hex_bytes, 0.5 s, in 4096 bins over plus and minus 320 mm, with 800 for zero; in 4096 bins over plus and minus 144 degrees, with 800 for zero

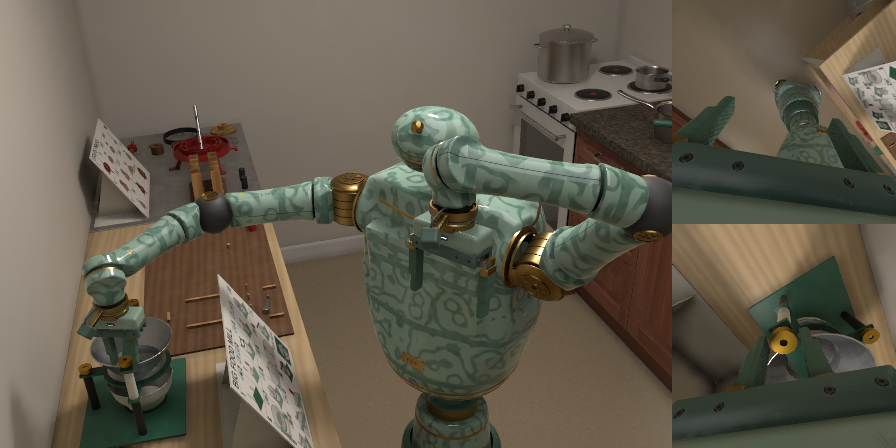R -508 946 1227, 0 100 1, -99 0 12, 37. L 132 623 924, -5 100 -5, -74 0 68, 110. Base. Camera 1168, -3 47 88, 100 6 0

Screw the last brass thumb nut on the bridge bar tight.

8017FD802800803487AAC800800800800800800000800800800
